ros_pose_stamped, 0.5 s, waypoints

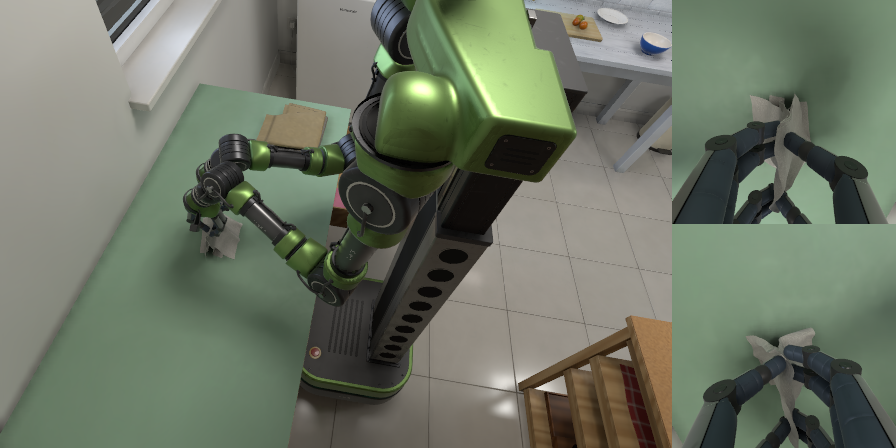R 499 -48 247, 0 0 -100, -100 0 0, 0, tips 0 -7 142, 12 8 144, -12 9 144. L 499 43 247, -1 0 -100, 100 0 -1, 0, tips 0 8 141, 12 -9 144, -12 -8 144. Base. Camera 147 617 1190, 1 -58 -82, -98 -15 9
right_pose: {position: {x: 0.4991, y: -0.0479, z: 0.2470}, orientation: {x: 0.708, y: -0.706, z: -0.002, w: 0.001}}
right_gripper: {position: 0.0000}
right_thumb: {thumb_x: 0.0000, thumb_y: -0.0065, thumb_z: 0.1419}
right_index: {index_x: 0.0115, index_y: 0.0082, index_z: 0.1443}
right_middle: {middle_x: -0.0115, middle_y: 0.0086, middle_z: 0.1443}
left_pose: {position: {x: 0.4990, y: 0.0426, z: 0.2475}, orientation: {x: -0.706, y: -0.708, z: 0.004, w: 0.001}}
left_gripper: {position: 0.0000}
left_thumb: {thumb_x: 0.0000, thumb_y: 0.0077, thumb_z: 0.1410}
left_index: {index_x: 0.0115, index_y: -0.0093, index_z: 0.1445}
left_middle: {middle_x: -0.0115, middle_y: -0.0080, middle_z: 0.1439}
base: {forward: 0.0000, left: 0.0000, turn_left: 0.000}

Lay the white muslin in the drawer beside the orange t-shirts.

right_pose: {position: {x: 0.4702, y: -0.0510, z: 0.3288}, orientation: {x: 0.708, y: -0.706, z: 0.002, w: -0.003}}
right_thumb: {thumb_x: 0.0000, thumb_y: 0.0061, thumb_z: 0.1353}
right_index: {index_x: 0.0115, index_y: -0.0028, index_z: 0.1395}
right_middle: {middle_x: -0.0115, middle_y: -0.0018, middle_z: 0.1398}
left_pose: {position: {x: 0.4700, y: 0.0404, z: 0.3290}, orientation: {x: -0.706, y: -0.709, z: 0.000, w: -0.002}}
left_thumb: {thumb_x: 0.0000, thumb_y: -0.0023, thumb_z: 0.1364}
left_index: {index_x: 0.0115, index_y: 0.0016, index_z: 0.1399}
left_middle: {middle_x: -0.0115, middle_y: 0.0012, middle_z: 0.1398}
base: {forward: -0.0001, left: 0.0001, turn_left: 0.000}
